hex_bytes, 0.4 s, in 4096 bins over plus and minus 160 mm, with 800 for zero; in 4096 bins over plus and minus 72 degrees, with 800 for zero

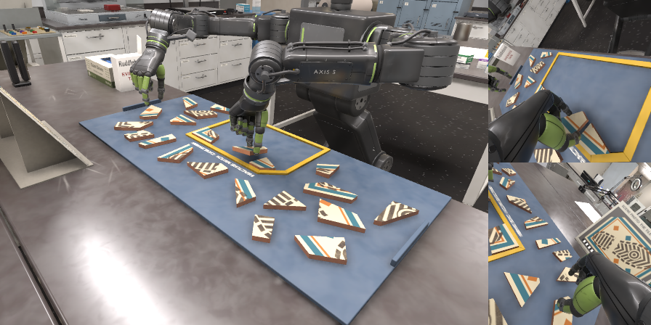R -256 315 925, 0 100 -1, -36 -1 -93, 31, tips 15 15 125, 14 79 125, 6 44 74, -10 40 66, -21 38 59. L 30 353 702, -1 98 -20, 29 -19 -94, 21, tips 15 -22 125, 15 -71 125, 6 -45 64, -10 -42 57, -22 -42 52. Base. Camera 399, 1 49 87, 100 -2 0

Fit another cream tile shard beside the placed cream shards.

800800800800800800AC38008008008008008008008008008008008008008008008007E88927F6800801F18800800800800800800800800800800800800800800800800800800
